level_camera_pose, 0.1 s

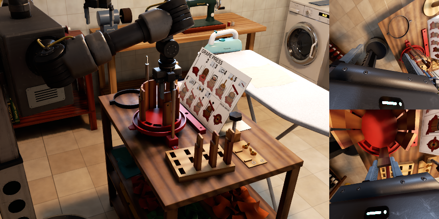R 15 667 1281, 0 100 0, 91 0 41, 33. L -298 462 1614, 0 100 0, 96 0 -29, 110. Base. Camera 1681, 0 50 87, 100 -1 0
R504667570500600500591500541033 L425616653500600500596500471110 B500500500

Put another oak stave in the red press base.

R504669570500600500591500541001 L426616653
